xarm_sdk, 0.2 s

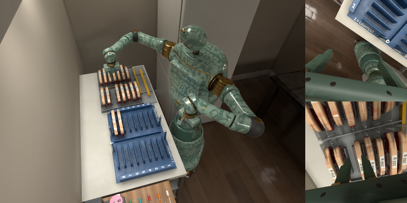R 426 -442 162, 0 0 -100, -94 35 1, 26. L 343 275 245, 0 0 -100, 0 -100 0, 110. Base. Camera 863 689 1131, -40 -56 -72, -82 58 0
right.set_servo_cartesian([425.6, -442.2, 162.1, 179.6, 0.2, -110.5])
right.set_gripper_position(199)
left.set_servo_cartesian([343.0, 275.4, 245.1, 180.0, 0.1, 0.0])
left.set_gripper_position(850)
base.move(0.0, 0.0, 0.0)

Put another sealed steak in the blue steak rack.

right.set_servo_cartesian([405.9, -489.6, 162.7, 179.6, -0.1, -110.6])
left.set_servo_cartesian([343.2, 275.7, 245.0, 180.0, 0.1, 0.0])
base.move(0.0, -0.1, 0.0)
